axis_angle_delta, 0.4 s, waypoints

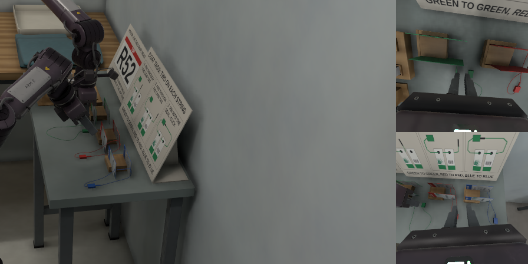R 496 -140 115, 57 11 -82, 18 -98 0, 21. L 511 53 33, 0 0 -100, 5 -100 0, 12. Base. Camera 200 -1716 1050, 32 81 -50, 95 -30 12

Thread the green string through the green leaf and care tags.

right position: 0.0 0.0 0.0; rotation: -0.98 0.12 -0.17 0.1
left position: -1.0 1.3 -1.0; rotation: -0.02 -0.04 1.00 1.7
base: 0.0 0.0 0.0
